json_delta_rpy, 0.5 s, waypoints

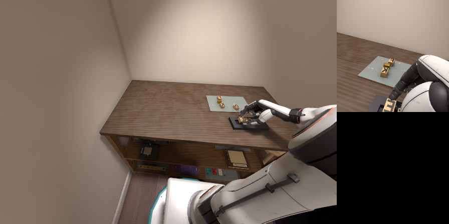R 487 -217 55, 8 49 -87, 99 9 14, 15, tips 21 42 176, 21 92 177, 10 64 89, -15 61 80, -31 59 73. Base. Camera 21 164 546, 69 8 -72, 11 -99 0

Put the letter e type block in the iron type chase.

{"arm": {"position": {"x": -0.5, "y": -8.4, "z": -7.6}, "rotation": {"roll": -0.1, "pitch": -0.9, "yaw": -0.4}, "grip": 0.00, "thumb": {"thumb_x": 1.5, "thumb_y": 11.5, "thumb_z": -2.6}, "index": {"index_x": 1.6, "index_y": -11.4, "index_z": -2.8}, "middle": {"middle_x": 0.0, "middle_y": -0.3, "middle_z": 0.4}, "ring": {"ring_x": 0.1, "ring_y": -0.2, "ring_z": -0.2}, "little": {"little_x": 0.7, "little_y": -0.1, "little_z": 0.2}}, "base": {"forward": 0.0, "left": -0.1, "turn_left": 0.0}}
